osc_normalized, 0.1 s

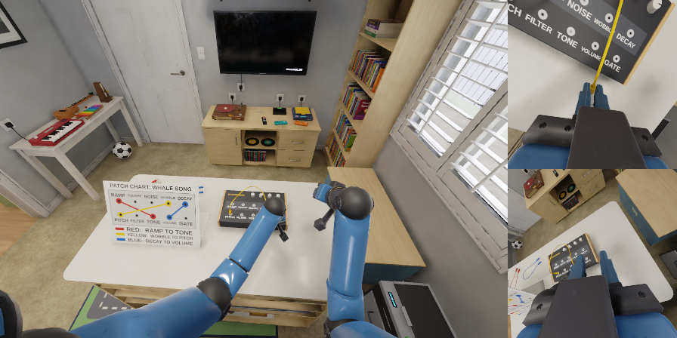R 557 -200 362, 70 2 -71, -24 -93 -27, 30. L 580 -41 113, 28 0 -96, 29 -95 8, 11. Base. Camera 113 5 883, 73 4 -68, 6 -100 0

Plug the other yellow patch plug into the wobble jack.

[0.000, 0.000, 0.000, 0.000, 0.000, 0.000, 0.37, 0.078, 0.014, 0.029, 0.036, -0.098, -0.014, 1.00, 0.000, 0.000, 0.000]
